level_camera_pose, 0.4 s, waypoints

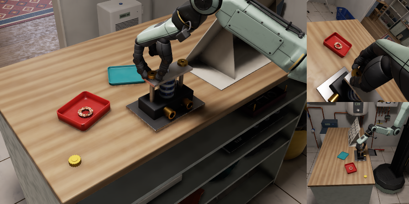R 9 480 735, 0 100 0, -87 0 50, 19, tips 21 38 149, 32 74 150, 8 77 150, -13 50 69. Camera 628, 1 62 79, 100 -2 0
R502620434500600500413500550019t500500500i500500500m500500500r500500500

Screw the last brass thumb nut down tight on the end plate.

R502620434500600500450500587004t501522492i498490497m499491496r500502499
